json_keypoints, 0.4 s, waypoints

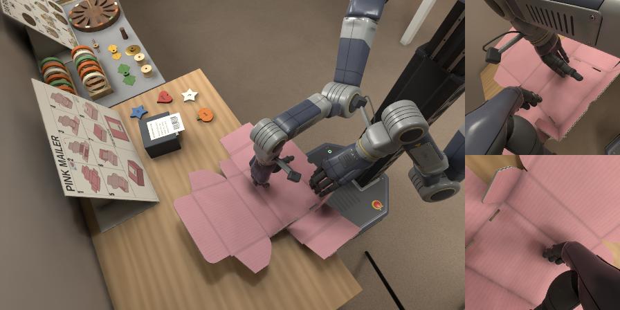R 454 -22 52, -65 -7 -76, 76 3 -65, 96, tips 15 -12 123, 21 104 124, 3 105 125, -13 107 121, -28 104 102. L 364 93 142, -16 1 -99, -97 19 16, 96, tips 16 13 123, 21 -105 124, 4 -106 126, -12 -107 121, -28 -104 102. Base. Camera 728 247 832, -21 -44 -87, -87 50 -5
{"right": {"points": [531.9, -13.9, 143.2, 410.0, -24.0, 90.2, 497.9, -20.3, 14.5], "thumb": [14.9, -11.8, 122.9], "index": [21.3, 104.1, 124.3], "middle": [3.5, 105.3, 124.8], "ring": [-12.8, 107.2, 121.4], "little": [-28.2, 104.4, 102.2]}, "left": {"points": [382.3, 91.3, 260.3, 307.3, 103.6, 150.8, 419.8, 82.0, 132.8], "thumb": [15.6, 12.8, 122.8], "index": [20.9, -105.5, 124.3], "middle": [4.4, -106.1, 125.8], "ring": [-12.2, -106.5, 121.3], "little": [-28.1, -104.4, 102.2]}, "base": [0.0, 0.0, 0.000]}

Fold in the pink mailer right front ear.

{"right": {"points": [529.4, -16.4, 121.0, 404.0, -26.8, 77.2, 485.9, -23.7, -4.8], "thumb": [14.9, -11.9, 122.8], "index": [21.2, 110.6, 122.2], "middle": [4.5, 126.2, 120.8], "ring": [-12.6, 106.7, 121.6]}, "left": {"points": [401.5, 57.5, 214.9, 314.4, 55.6, 114.0, 426.5, 58.2, 84.0], "thumb": [15.6, 12.8, 122.9], "index": [20.8, -105.5, 124.5], "middle": [4.4, -105.8, 125.7], "ring": [-12.2, -106.7, 121.3], "little": [-28.3, -103.7, 102.8]}}
